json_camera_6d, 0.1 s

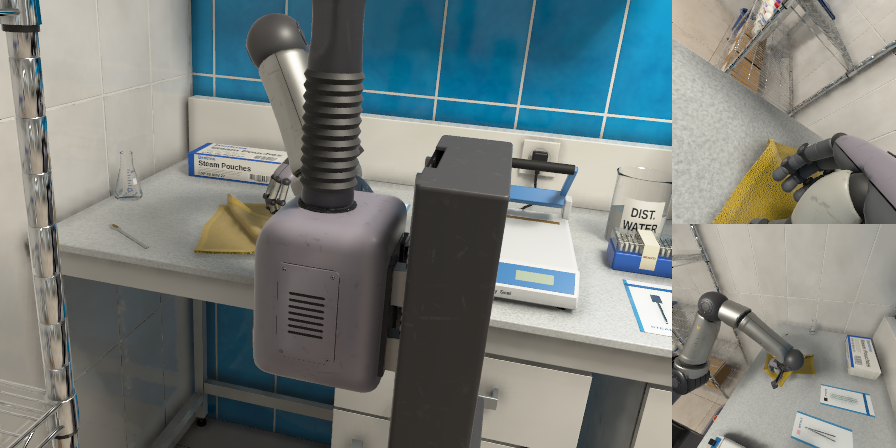R -86 -24 1247, -6 93 35, -70 21 -69, 35, tips 12 15 105, 17 63 105, 3 63 105, -11 63 102. Camera 481, 6 -93 -35
{"arm": {"position": [-0.086, -0.024, 1.247], "rotation": [0.715, 0.286, -0.638, -0.696, 0.211, -0.686], "gripper": 0.035, "thumb": [0.012, 0.015, 0.105], "index": [0.017, 0.063, 0.105], "middle": [0.003, 0.063, 0.105], "ring": [-0.011, 0.063, 0.102]}}

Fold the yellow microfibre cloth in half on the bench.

{"arm": {"position": [-0.081, -0.009, 1.267], "rotation": [0.762, 0.264, -0.591, -0.645, 0.235, -0.727], "gripper": 0.033, "thumb": [0.012, 0.016, 0.105], "index": [0.017, 0.062, 0.105], "middle": [0.003, 0.062, 0.105], "ring": [-0.011, 0.062, 0.102]}}
